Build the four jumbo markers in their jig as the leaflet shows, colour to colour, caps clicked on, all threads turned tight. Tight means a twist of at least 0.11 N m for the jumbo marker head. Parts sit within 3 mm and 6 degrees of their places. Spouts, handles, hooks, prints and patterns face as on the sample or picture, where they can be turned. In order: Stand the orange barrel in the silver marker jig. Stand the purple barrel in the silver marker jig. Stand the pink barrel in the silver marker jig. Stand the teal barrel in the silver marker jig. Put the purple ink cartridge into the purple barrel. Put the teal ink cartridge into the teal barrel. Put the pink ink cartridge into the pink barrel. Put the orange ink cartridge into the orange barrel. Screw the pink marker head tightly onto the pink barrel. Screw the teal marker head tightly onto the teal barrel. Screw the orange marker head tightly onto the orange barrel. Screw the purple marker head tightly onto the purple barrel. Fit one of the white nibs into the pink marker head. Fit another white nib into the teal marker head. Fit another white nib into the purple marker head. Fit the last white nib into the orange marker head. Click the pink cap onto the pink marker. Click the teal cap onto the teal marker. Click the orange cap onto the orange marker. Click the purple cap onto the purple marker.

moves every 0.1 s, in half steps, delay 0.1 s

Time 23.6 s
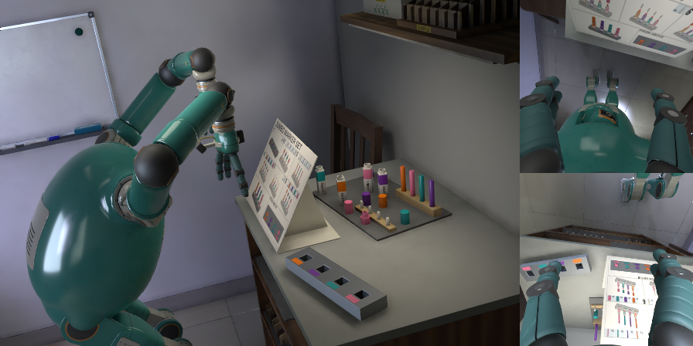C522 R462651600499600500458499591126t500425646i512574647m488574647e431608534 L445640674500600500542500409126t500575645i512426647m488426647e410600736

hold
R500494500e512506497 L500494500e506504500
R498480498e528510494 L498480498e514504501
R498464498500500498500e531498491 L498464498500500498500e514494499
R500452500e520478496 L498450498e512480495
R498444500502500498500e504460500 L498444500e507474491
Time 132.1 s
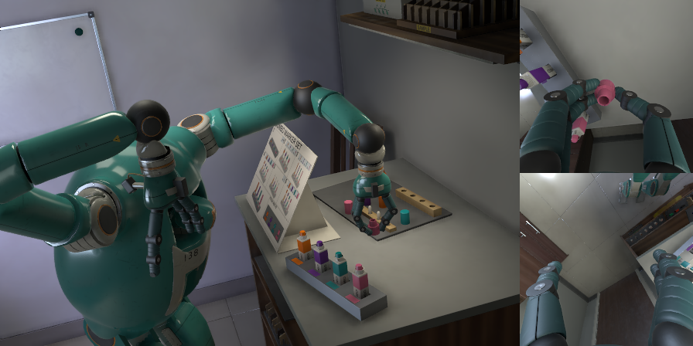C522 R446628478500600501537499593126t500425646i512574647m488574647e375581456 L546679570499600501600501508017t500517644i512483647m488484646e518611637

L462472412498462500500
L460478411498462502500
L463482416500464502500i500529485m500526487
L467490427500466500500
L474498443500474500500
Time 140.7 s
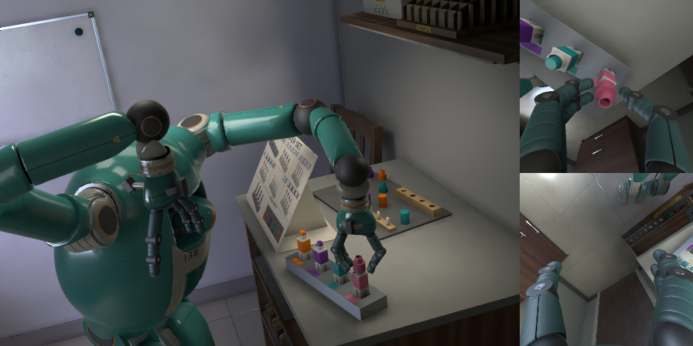C522 R446628478500600501537499593126t500425646i512574647m488574647e375582456 L533684538499600500592501460036t500527645i512474646m488474646e517616609

L500500502502388500500
L500498500500388500500
L500500502500388500500
L502500502502388500500
L502502502502388500500
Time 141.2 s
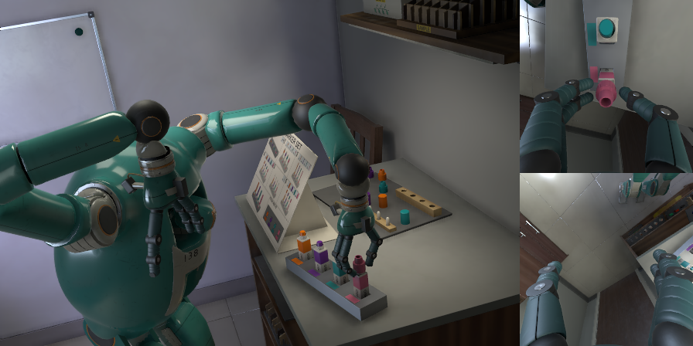C522 R446628478500600501537499593126t500425646i512574647m488574647e375582456 L533684538499600499582501558036t500527645i512474646m488474646e517613609

L500502500502396502500
L500500502502434502500
L500500500500474500500
L500500500
hold
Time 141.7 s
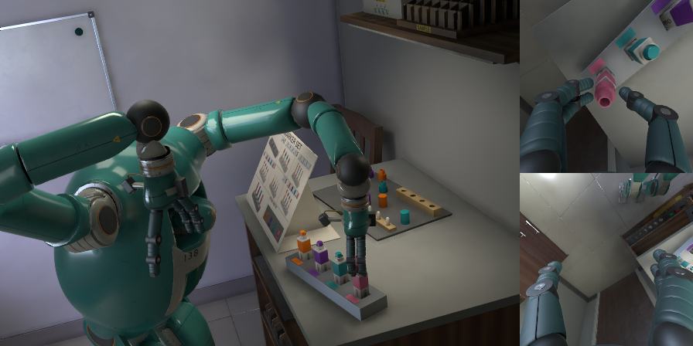C522 R446628478500600501537499593126t500425646i512574647m488574647e375582456 L533684538498600500524501597036t500527645i512474646m488474646e517611609

L500498500t500497500i500503500m500503500
L500494502t500489500i500511500m500511500
L500492502
L500494502500502500500t500496499i500503499m500502499
Lt500484493i500512495m500511496
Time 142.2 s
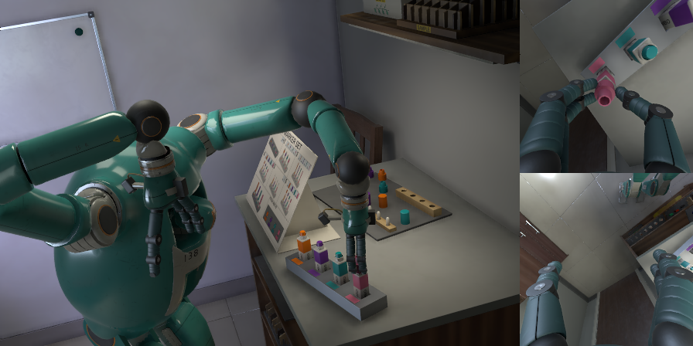C522 R446628478500600501537499593126t500425646i512574647m488574647e375582456 L533683539499600499524501597022t500520645i512481647m488481646e517611610

L500500500500506500500t500470483i500523489m500522490
L500500500500514500500t500464477i500530485m500529486
L500500500500526500500i500531485
L500500500500540500500t500465478i500532485m500530486
L500500500500568500500
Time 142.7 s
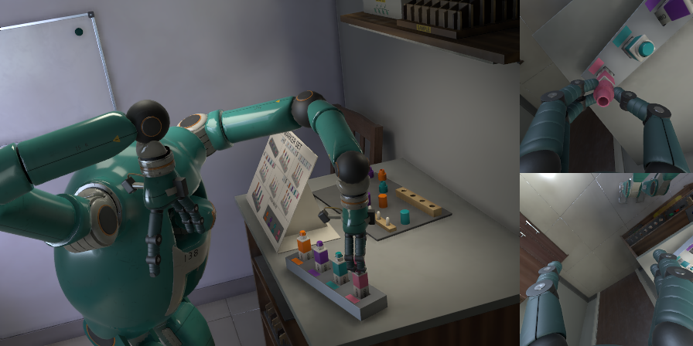C522 R446628478500600501537499593126t500425646i512574647m488574647e375582456 L533683539498600499535501594017t500516643i512481645m488482645e517611610

L500502498500594500500e499504496
L500502498498608500500i500532484
L500502498498612500500
L500502500498610498500t500464477i500533483m500531484
L500502498498610498500
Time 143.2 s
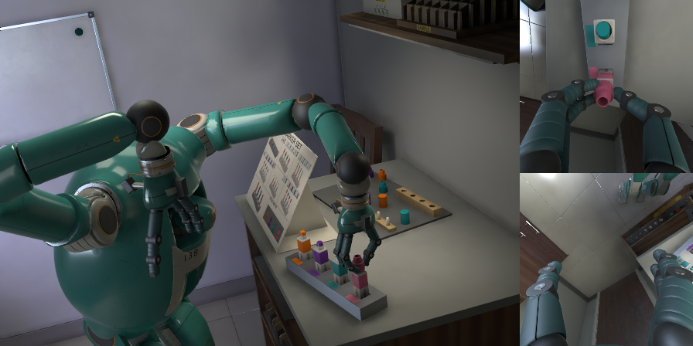C522 R446628478500600501537499593126t500425646i512574647m488574647e375582456 L533683538498600499593502537017t500516643i512482646m488483645e517613610

L500500498498612500500
L500500498498612500500
L500500500498610500500t500463475i500535482m500532483
L498500500498610500500
L498500498498612500500
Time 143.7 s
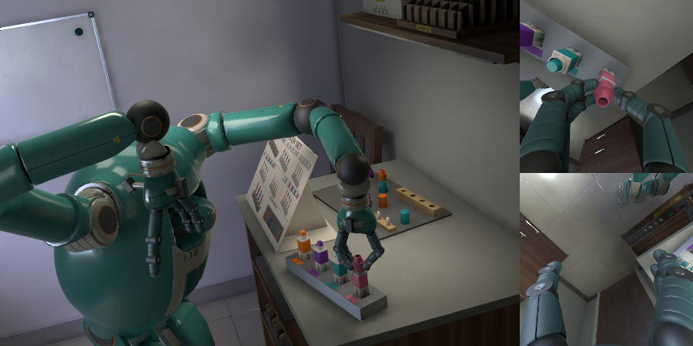C522 R446628478500600501537499593126t500425646i512574647m488574647e375582456 L533684538498600500580501440017t500516643i512482646m488483645e517616610

L498500498498612500500
L498500500496612499500e502502502
L498500500496612499500
L498500500498610500500
L498500500498612500500
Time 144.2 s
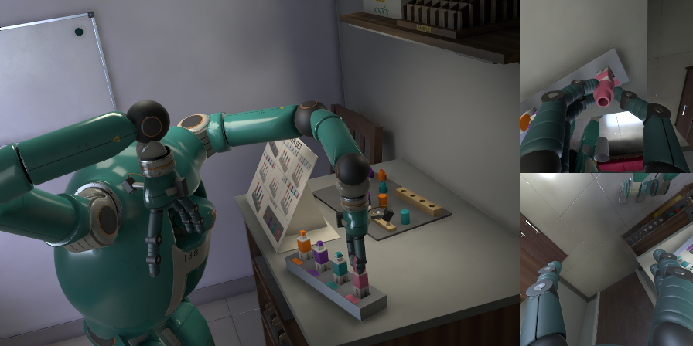C522 R446628478500600501537499593126t500425646i512574647m488574647e375582456 L533684538498600500489499401017t500516643i512482646m488483645e518618610

L498500500496612499500
L498500502498610500500
L498500502498610500500
L498500502498612500500
L500500502498612502500
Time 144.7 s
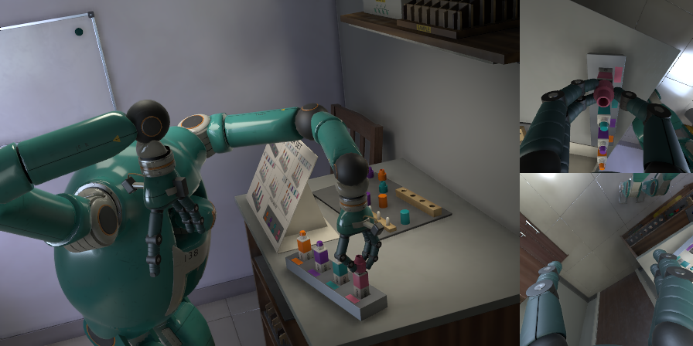C522 R446628478500600501537499593126t500425646i512574647m488574647e375582456 L532684538499600500410499457017t500516643i512482646m488483645e518620610

L500500502498612502500
L500500502498612500500e500500502
L500500502498612500500
L500500500498612502500
L500504502500604502500
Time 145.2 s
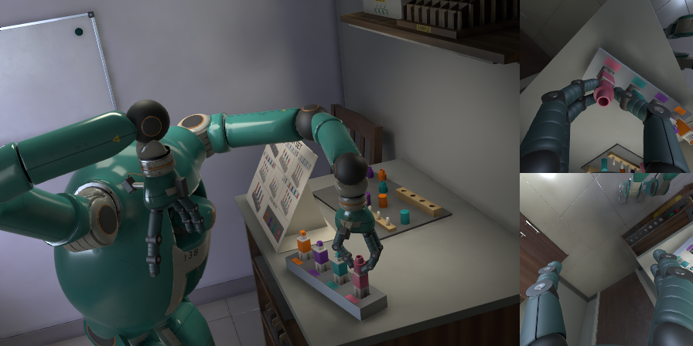C522 R446628478500600501537499593126t500425646i512574647m488574647e375581456 L532683538499600499417500556017t500516643i512482646m488483645e518621611

L500500502500566500500
hold
hold
L500500500
Lt500471484i500527487m500525488
Lt500489496i500510497m500509497
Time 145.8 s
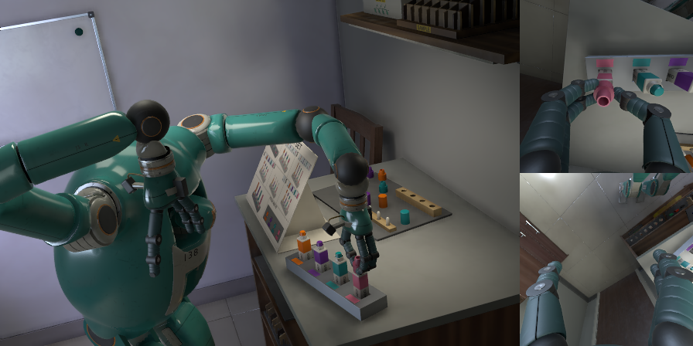C522 R446628478500600501537499593126t500425646i512574647m488574647e375581456 L532684538499600499453500588017t500516643i512482646m488483645e518622611

Lt500501500i500499500m500499500
L500498500500496500500t500502500i500498500m500498500
L500498500500490500500t500502499i500497500m500497500
L500498500500478500500t500503500i500496500m500496500
L500498500502462500500t500506500i500495500m500495500
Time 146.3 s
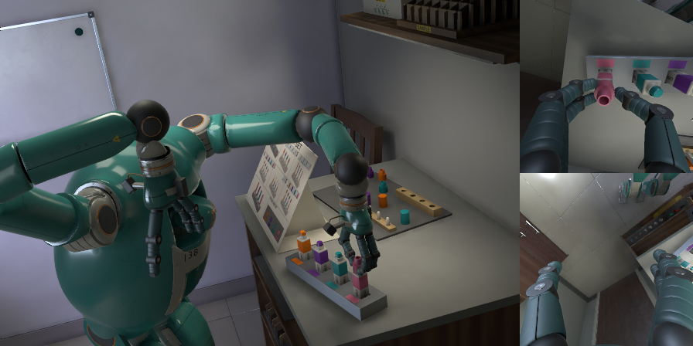C522 R446628478500600501537499593126t500425646i512574647m488574647e375581456 L532684539499600499449500586024t500520644i512479646m488480646e518622611

L500500500502432500500t500506501m500496500
L500500498502404500500t500505501m500497501
L500500498502392500500t500503501
L498500498502390500500e500488498
L498500500502390500500t500501501
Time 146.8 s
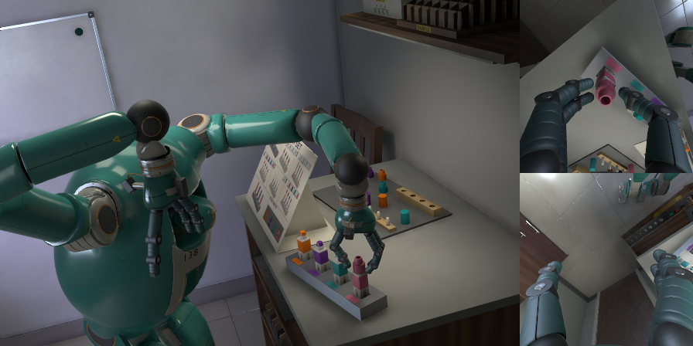C522 R446628478500600501537499593126t500425646i512574647m488574647e375581456 L532684538499600500404499526035t500526645i512474646m488474646e518621611

L500500500502388500500
L500498498500388500500
L500502498502388500500
L502500498502388500500
L502500498502388500500
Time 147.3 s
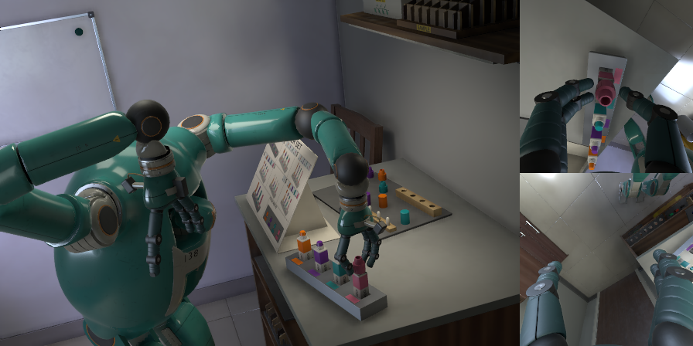C522 R446628478500600501537499593126t500425646i512574647m488574647e375582456 L532684538499600500428499431036t500527646i512474646m488474646e518619610

L502500500502390500500
L500500500502390500500
L502500498502388500500
L502500500502388500500e498488500
L502500500502388500500
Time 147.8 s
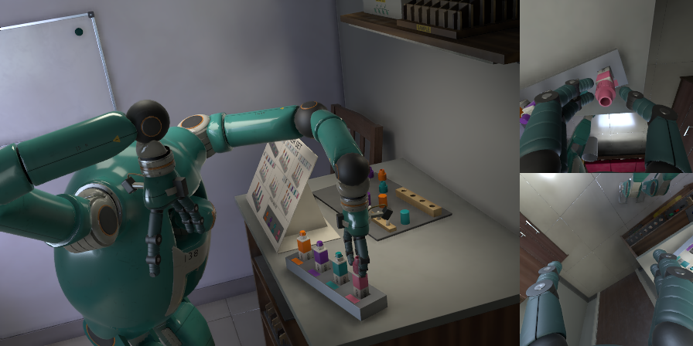C522 R446628478500600501537499593126t500425646i512574647m488574647e375582456 L533684538498600500523500403036t500527646i512474646m488474646e518618610

L502498500502390500500
L502500502502390500500
L500500502502390500500
L500500502502388500500
L502500500502388500500
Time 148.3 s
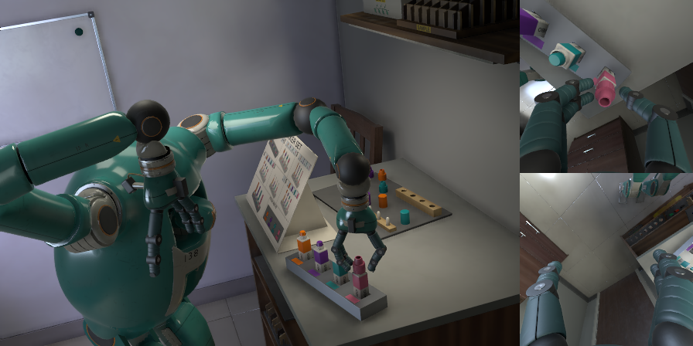C522 R446628478500600501537499593126t500425646i512574647m488574647e375582456 L533684538498600500595502469036t500527646i512474646m488474646e517616610

L502500502502388500500
L500500502502388500500
L500500502502388500500e496484499
L498500502502388500500
L498498500502388500500
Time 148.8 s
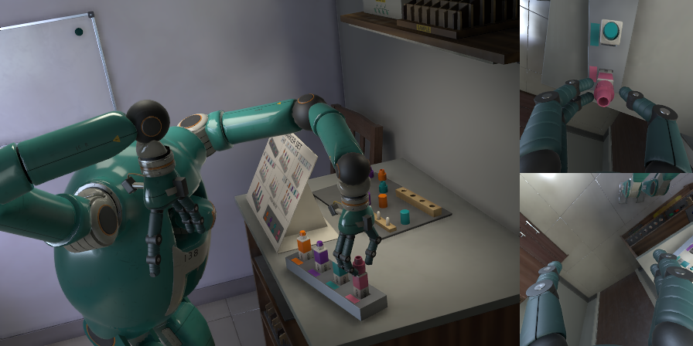C522 R446628478500600501537499593126t500425646i512574647m488574647e375582456 L533684539499600500576501565036t500527646i512474646m488474646e517613610

L498502502502396500500
L500500500500434500500
L500500500500474500500
L500500500
hold
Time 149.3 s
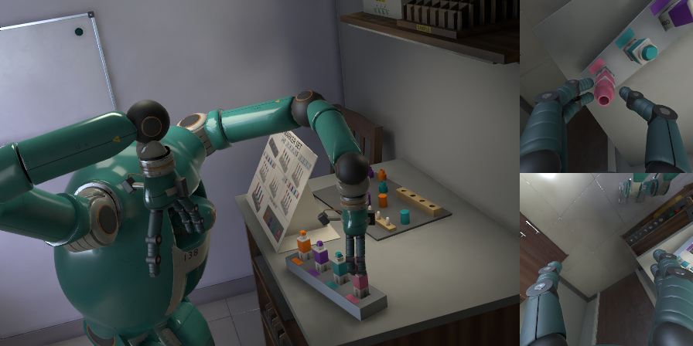C522 R446628478500600501537499593126t500425646i512574647m488574647e375581456 L533684539498600500525501597036t500527646i512474646m488474646e517611609

Lt500496500i500503500m500504500
Lt500488500i500511500m500511500
Lt500494500i500505501m500504500
Lt500488496i500509498m500509497
Lt500474487i500520492m500521492
Lt500461475i500532484m500532484
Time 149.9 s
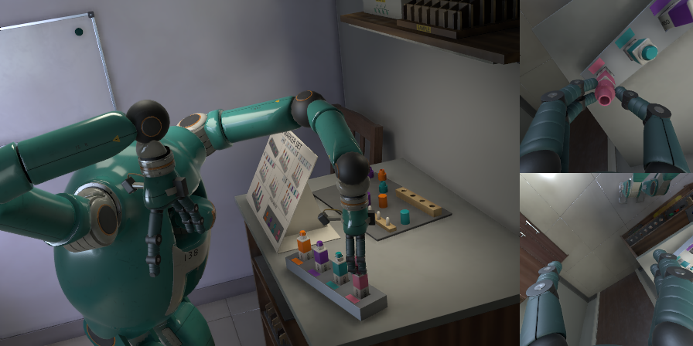C522 R446628478500600501537499593126t500425646i512574647m488574647e375581456 L533684539498600500525501597022t500519645i512480647m488481646e517611609

L500498500t500461473i500534482m500533483
Lt500462475i500533483m500532484
L500498500500502500500t500468481i500529486m500528487
L500500500500506500500t500472485i500526489m500524490
L500500500500514500500
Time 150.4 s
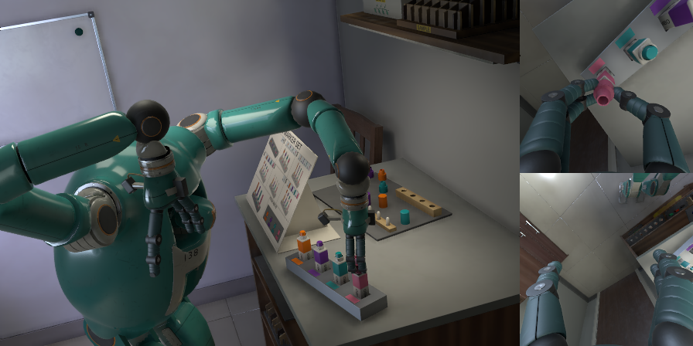C522 R446628478500600501537499593126t500425646i512574647m488574647e375581456 L533684539498600499526501597017t500516644i512481646m488483645e517611609

L500500500500524500500
L500500500500540500500
L500500500500568500500
L502502500498594498500
L502502500498608500500
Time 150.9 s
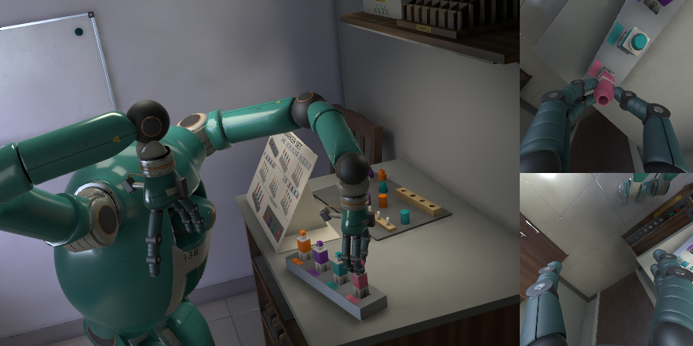C522 R446628478500600501537499593126t500425646i512574647m488574647e375581456 L533684538498600500556501583017t500516644i512481646m488483646e517612609

L500502500498612500500
L500502498498610500500t500470483i500528487m500526488
L500502498498610498500
L500502498498612498500t500472485i500526488m500524489
L498500498498612500500
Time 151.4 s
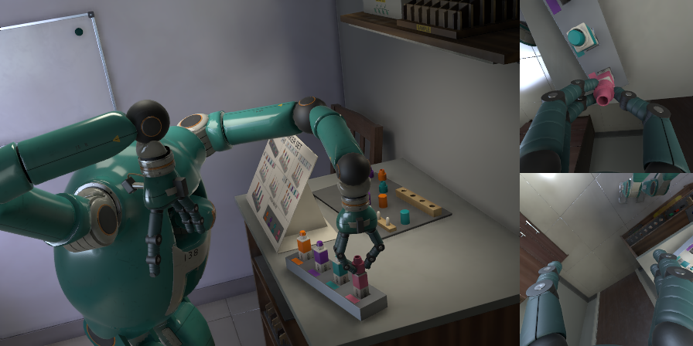C522 R446628478500600501537499593126t500425646i512574647m488574647e375581456 L533684538499600499600501497017t500516644i512481646m488483646e517615610

L498500498498612500500
L498500498498610500500e500500498
L498500500498612500500
L498500500498612500500
L500500500498610500500
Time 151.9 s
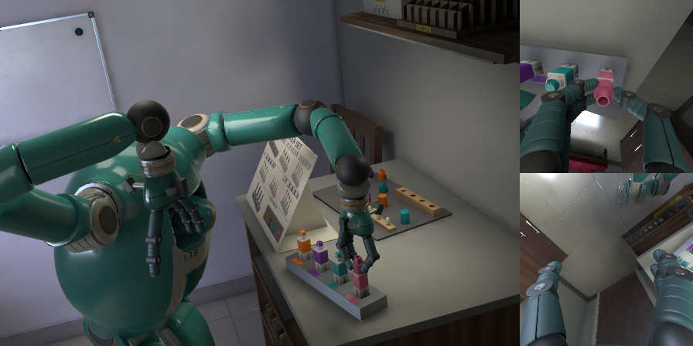C522 R446628478500600501537499593126t500425646i512574647m488574647e375582456 L533684538498600500549501413017t500516644i512481646m488483646e518617610

L498502500498610500500
L498500500498612500500
L498500500496612499500
L498502500496612499500
L498500502498610500500
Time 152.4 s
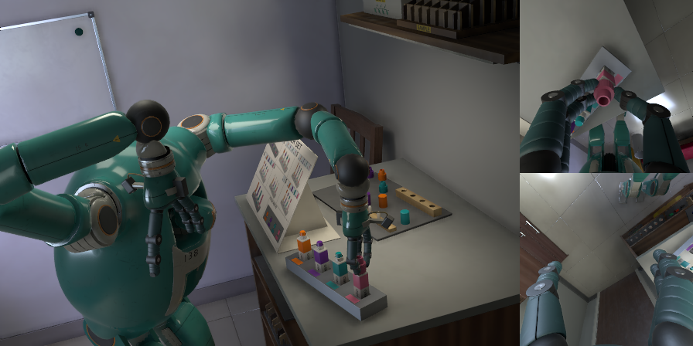C522 R446628478500600501537499593126t500425646i512574647m488574647e375582456 L532684538499600500450499413017t500516644i512481646m488483646e518619610

L498500502498612500500
L500500502498612500500
L500500502498612500500e500500502
L500500502498612502500
L500500500498612502500
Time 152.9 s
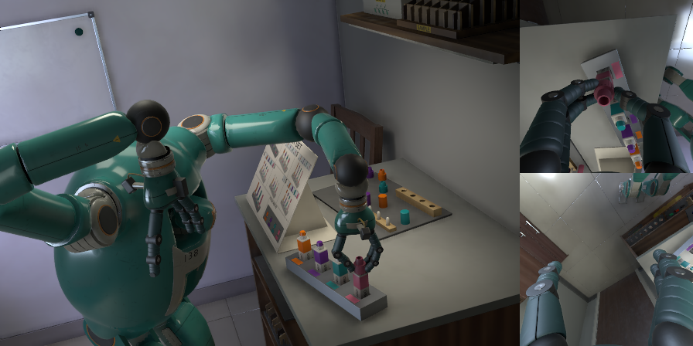C522 R446628478500600501537499593126t500425646i512574647m488574647e375582456 L532684538499600500400499497017t500516644i512482646m488483646e518621611

L500502502498610500500
L500502502498610500500
L500500502500604500500
L500500500500568500500
hold
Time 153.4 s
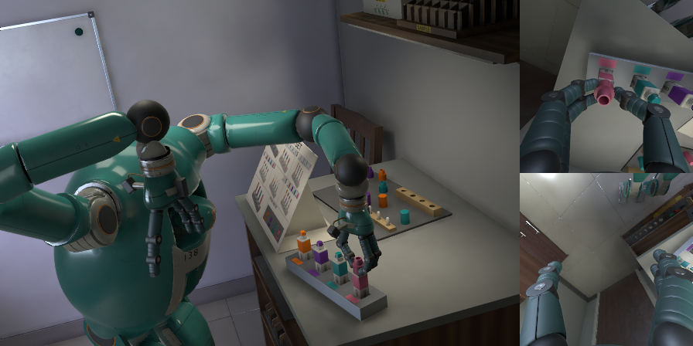C522 R446628478500600501537499593126t500425646i512574647m488574647e375581456 L532684539499600500443500582017t500516644i512482646m488483646e518622611

hold
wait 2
Lt500479490i500521491m500518493
Lt500492497i500507498m500506498
L500498500500496500500t500501500i500499500m500499500
L500498500500490500500t500501500i500498500m500498500
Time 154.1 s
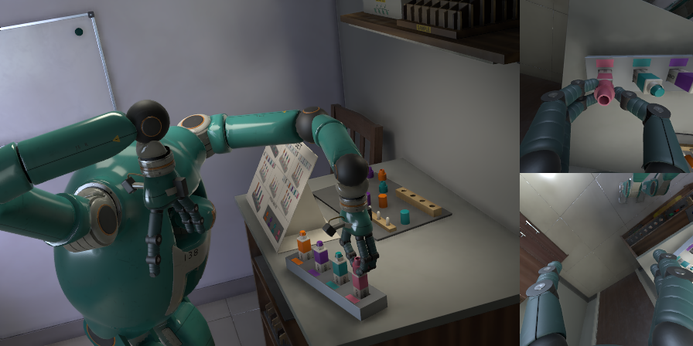C522 R446628478500600501537499593126t500425646i512574647m488574647e375581456 L532684539499600500453500588018t500517644i512482646m488483646e518622611

L500500500500478500500t500502500i500497500m500497500
L500500500502462500500t500503500i500496500m500496500
L500500500502434500500t500507500i500494500m500494500
L498500498502410500500i500496500
L498500498502400500500e500490500
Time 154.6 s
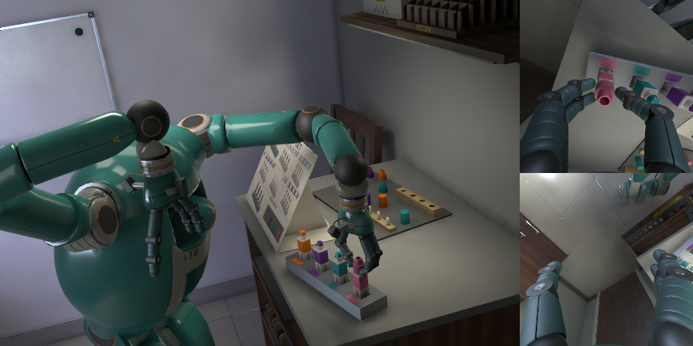C522 R446628478500600501537499593126t500425646i512574647m488574647e375581456 L532684539499600500428499570029t500522645i512476646m488478646e518622611

L500500498502396500500t500502501m500498501
L500500500500396500500
L500498498500394500500
L500500498502396500500
L500500498502396500500
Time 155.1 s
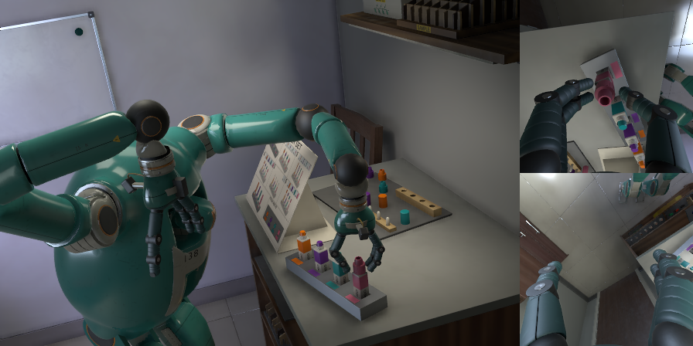C522 R446628478500600501537499593126t500425646i512574647m488574647e375582456 L532684538499600499402499482036t500527646i512474646m488474647e518620611

L500500498502396500500
L502500500502396500500
L502500500502396500500
L502500500502396500500e498488500
L502500498502396500500
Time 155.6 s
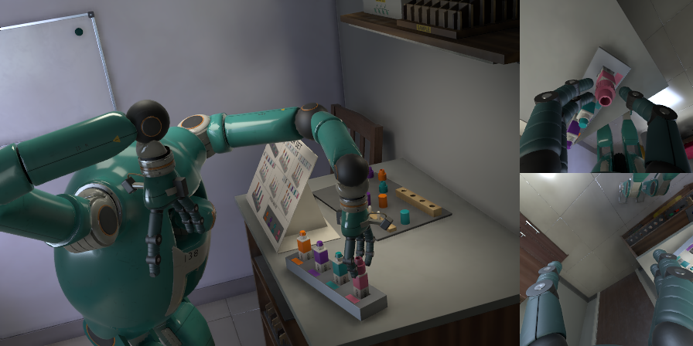C522 R446628478500600501537499593126t500425646i512574647m488574647e375582456 L532684538499600500459499409036t500527646i512474646m488474647e518619610

L502500498500394500500
L500500500502394500500
L502500502502396500500
L502500500502396500500
L502500502502396500500
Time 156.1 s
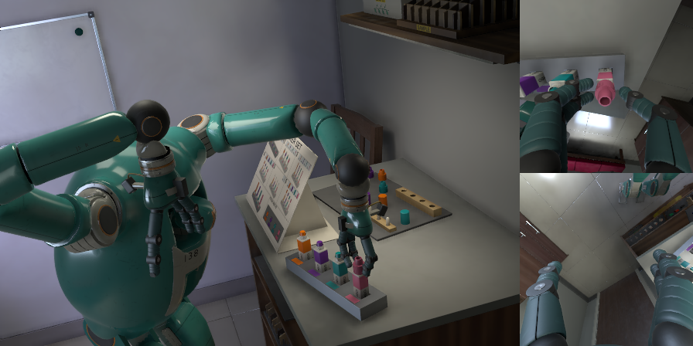C522 R446628478500600501537499593126t500425646i512574647m488574647e375582456 L533684538499600500552501414036t500527646i512474646m488474647e518617610

L500500500502396500500
L500500502500396500500
L500500502500396500500
L502500502502402500500
L500500500502438500500
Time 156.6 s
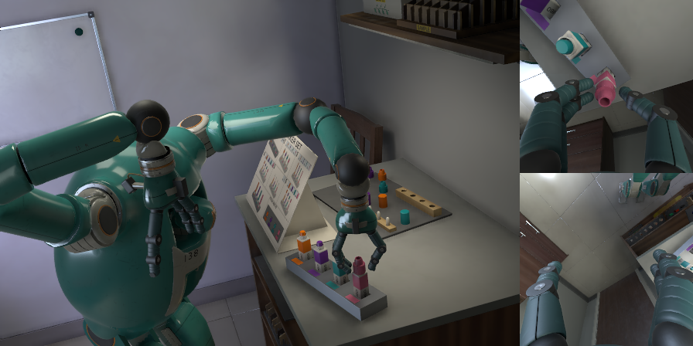C522 R446628478500600501537499593126t500425646i512574647m488574647e375582456 L533684538499600499600501493036t500527646i512474646m488474647e518615610

Le498494500
L500500500500496500500
hold
hold
hold
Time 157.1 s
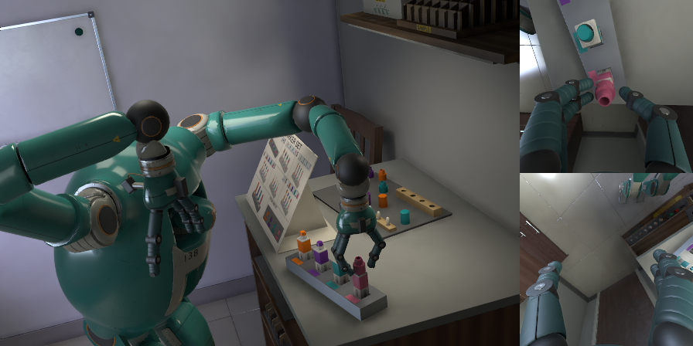C522 R446628478500600501537499593126t500425646i512574647m488574647e375582456 L533684538499600500598501521036t500527646i512474646m488474647e517614610

hold
Lt500491500i500508501m500509500
Lt500489500i500511501m500512500
Lt500495499i500503500m500504499
Lt500481492i500515494m500515494
Lt500469483i500524489m500525489
Lt500462475i500531484m500532484
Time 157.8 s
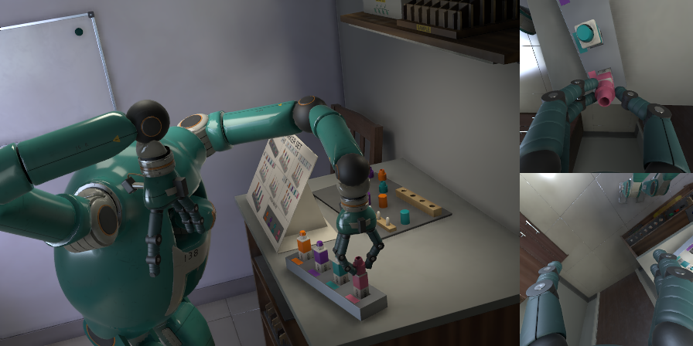C522 R446628478500600501537499593126t500425646i512574647m488574647e375582456 L533684538499600500598501521020t500519645i512481646m488481646e517614610

Lt500463476i500530485
Lt500469482i500525488m500528487
L502500500500504500500t500472485i500523490m500526489
L502500500500510500500
L500500498500520500500
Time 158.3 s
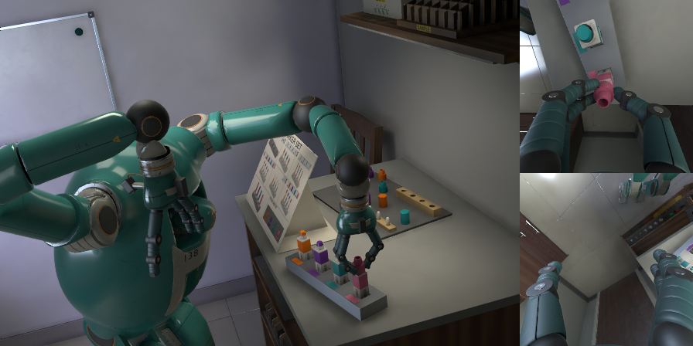C522 R446628478500600501537499593126t500425646i512574647m488574647e375582456 L533684538499600500598501520017t500516644i512483646m488482646e517615610

L500500498500530500500
L500500500498550500500
L500500500498576500500
L500500498498594500500
L498502498498600500500
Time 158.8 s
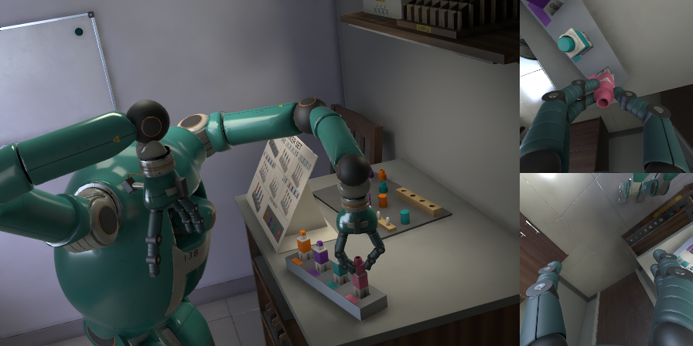C522 R446628478500600501537499593126t500425646i512574647m488574647e375582456 L533684538498600499598502481017t500516644i512483646m488482646e517616610

L498502498498602498500
L498502498498600498500
L498502500498600500500e500500498
L498500500498602500500
L498500500498602500500
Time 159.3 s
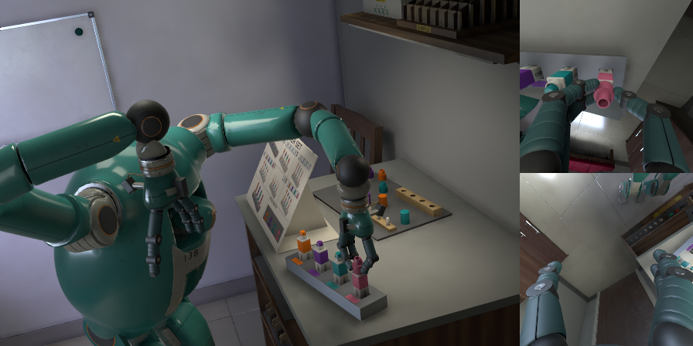C522 R446628478500600501537499593126t500425646i512574647m488574647e375582456 L533685538498600500544500410017t500516644i512483646m488482646e518618610

L498500500498600500500
L498500500498602500500
L498500500498602500500
L498500500498602500500
L498500500498600500500
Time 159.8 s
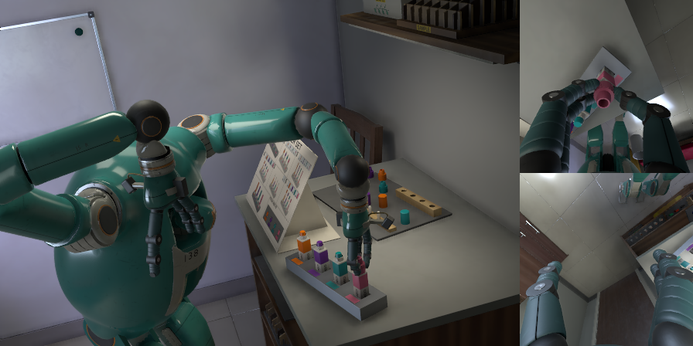C522 R446628478500600501537499593126t500425646i512574647m488574647e375582456 L532685538499600500453499412017t500516644i512483646m488482646e518619610

L498500500498588500500
L500500502498568502500
L500500502498542502500t500470483i500524489m500528487
L500500500500520500500t500466479i500528486m500531484
L500500500500506500500t500463476i500531485m500534482
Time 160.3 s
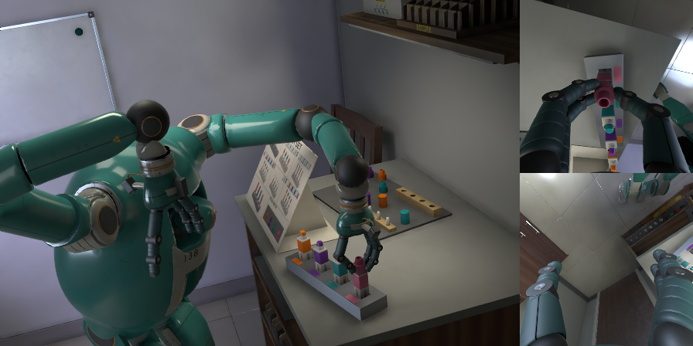C522 R446628478500600501537499593126t500425646i512574647m488574647e375582456 L532685538499600500408499462017t500516644i512483646m488482646e518621610

Lt500461474i500532484m500535481
Li500531484
L500500500500512500500
L500500500500532500500
L500500502498544502500
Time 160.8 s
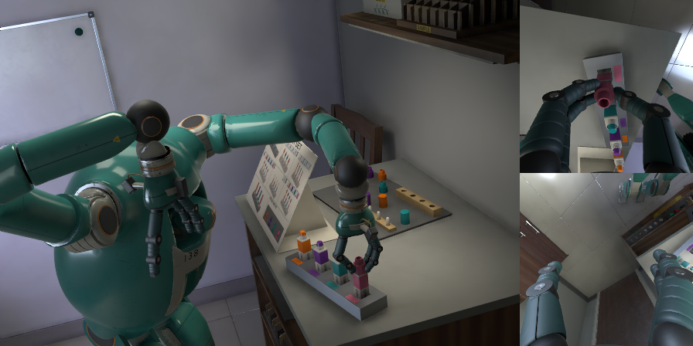C522 R446628478500600501537499593126t500425646i512574647m488574647e375582456 L532685538499600500405499470016t500516644i512483645m488482646e518621610

L500500502498540502500
L500500500500536500500
L500500500500538500500
L500500500498532502500
Lt500462474i500533483m500531483
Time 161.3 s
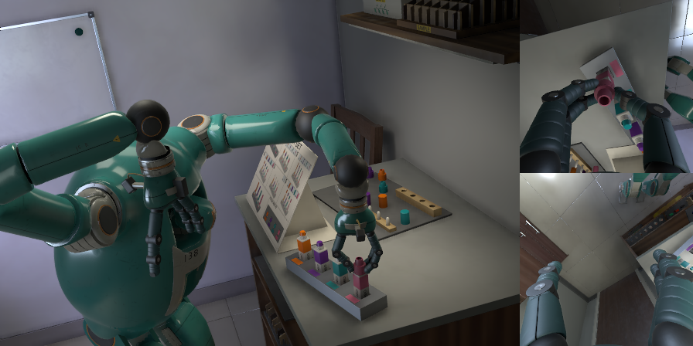C522 R446628478500600501537499593126t500425646i512574647m488574647e375582456 L532685538499600500400499504016t500516644i512482646m488485645e518621610

hold
L499500496500502500500
hold
L499500496500506500500
L498500498500514502500
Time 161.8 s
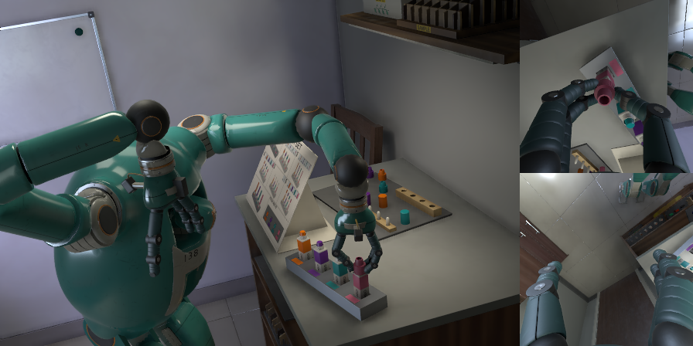C522 R446628478500600501537499593126t500425646i512574647m488574647e375582456 L532685539499600500400499508016t500516644i512482646m488485645e518621611

L498500498500520502500
L499500496498520502500
L499500496498518500500
Lt500463475i500536482m500528484
Lt500464476i500536481m500525486
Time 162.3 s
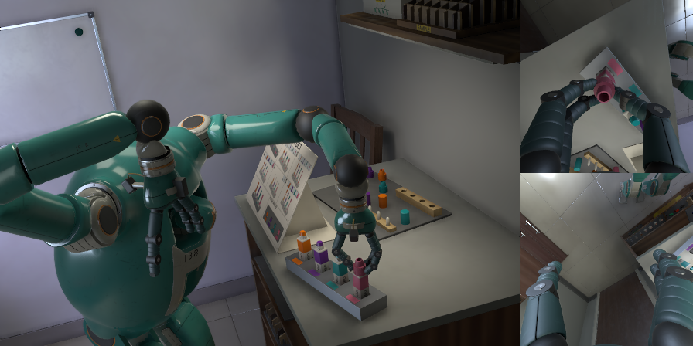C522 R446628478500600501537499593126t500425646i512574647m488574647e375582456 L532685538499600500403500522014t500515643i512480646m488489644e518622611

L498500498500500502500
hold
L499500494
L497498487t500465477m500523487
L497496485
hold
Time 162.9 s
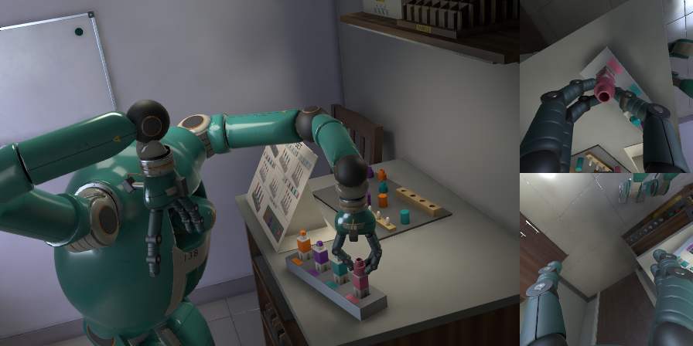C522 R446628478500600501537499593126t500425646i512574647m488574647e375582456 L532685538499600500403499523014t500515643i512480646m488489644e518622610

L498496489500504502500
L498496491498508502500
L499496494498518500500
L499496494498530500500e498492498
L499496496500536502500i500537480m500521488
